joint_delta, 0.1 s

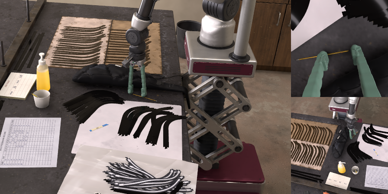R joints -44 47 -18 126 59 18 88, 373 203 18, -6 3 -100, 91 -41 -7, 45. Torso joints 193. Camera 400 1936 1037, -3 -86 -52, -100 -1 7

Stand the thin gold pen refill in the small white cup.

R497505519507512499500497
